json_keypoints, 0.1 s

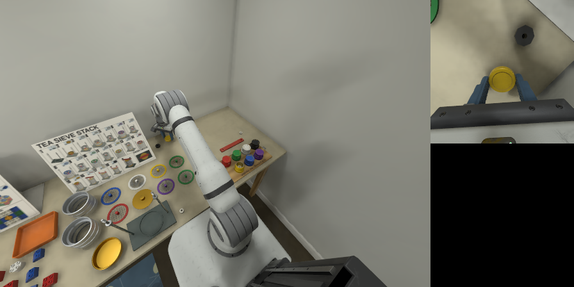R 736 9 32, 0 1 -100, 75 66 0, 49. Base. Head -33 48. Camera -9 108 735, 56 -36 -75, -54 -84 0
{"arm": {"points": [736.3, 8.6, 151.5, 710.1, -13.3, 31.4, 762.1, 32.0, 31.7]}, "base": [0.0, 0.0, 0.000], "head": [-0.571, 0.843]}

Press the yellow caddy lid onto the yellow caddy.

{"arm": {"points": [716.0, -3.1, 192.2, 693.8, -21.6, 72.1, 737.8, 16.8, 72.3]}}
